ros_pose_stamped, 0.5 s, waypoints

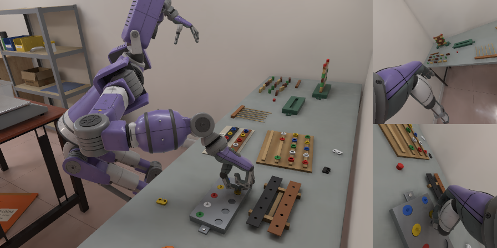R 400 -582 24, -8 -30 -95, 97 -25 0, 0, tips 18 38 106, 19 52 108, 6 44 69, -10 41 61. L 391 349 309, 0 0 -100, -100 0 0, 96, tips 15 12 123, 21 -106 124, 4 -106 125, -13 -107 122. Camera 202 -1178 541, 9 90 -43, 99 -13 -6
right_pose: {position: {x: 0.3998, y: -0.5822, z: 0.0235}, orientation: {x: 0.780, y: 0.605, z: -0.124, w: 0.097}}
right_gripper: {position: 0.0000}
right_thumb: {thumb_x: 0.0178, thumb_y: 0.0381, thumb_z: 0.1063}
right_index: {index_x: 0.0191, index_y: 0.0515, index_z: 0.1083}
right_middle: {middle_x: 0.0061, middle_y: 0.0435, middle_z: 0.0687}
right_ring: {ring_x: -0.0099, ring_y: 0.0411, ring_z: 0.0610}
left_pose: {position: {x: 0.3908, y: 0.3491, z: 0.3091}, orientation: {x: 0.707, y: -0.707, z: 0.000, w: 0.000}}
left_gripper: {position: 0.0960}
left_thumb: {thumb_x: 0.0150, thumb_y: 0.0120, thumb_z: 0.1231}
left_index: {index_x: 0.0211, index_y: -0.1057, index_z: 0.1242}
left_middle: {middle_x: 0.0040, middle_y: -0.1062, middle_z: 0.1253}
left_ring: {ring_x: -0.0125, ring_y: -0.1069, ring_z: 0.1215}

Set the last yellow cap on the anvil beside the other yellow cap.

right_pose: {position: {x: 0.4004, y: -0.5809, z: 0.0217}, orientation: {x: 0.785, y: 0.613, z: -0.070, w: 0.056}}
right_thumb: {thumb_x: 0.0176, thumb_y: 0.0391, thumb_z: 0.1063}
right_index: {index_x: 0.0191, index_y: 0.0505, index_z: 0.1083}
right_middle: {middle_x: 0.0060, middle_y: 0.0435, middle_z: 0.0692}
right_ring: {ring_x: -0.0099, ring_y: 0.0411, ring_z: 0.0609}
left_pose: {position: {x: 0.3908, y: 0.3490, z: 0.3091}, orientation: {x: 0.707, y: -0.707, z: 0.000, w: 0.000}}
